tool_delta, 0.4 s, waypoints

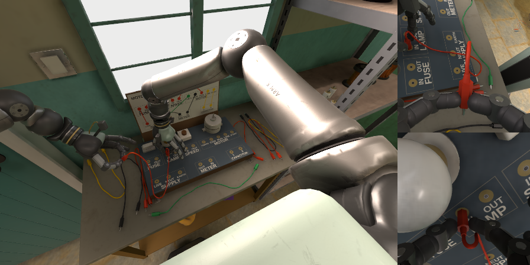R -143 592 400, 0 98 -18, 98 -4 -20, 11, tips 0 -16 144, 23 78 145, 0 13 146, -23 78 145. L -259 473 281, 70 70 -10, 10 -23 -97, 5, tips 0 13 129, 23 -77 145, 0 -10 131, -23 -78 145. Base. Head -24 49. Camera 662, 0 76 65, 100 0 0

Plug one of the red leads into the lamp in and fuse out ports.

R490501451500500500513t500494501i500520489m500506500r500523487 L500500500500499500495t500484490i500500500m500526478r500500500 B500499500
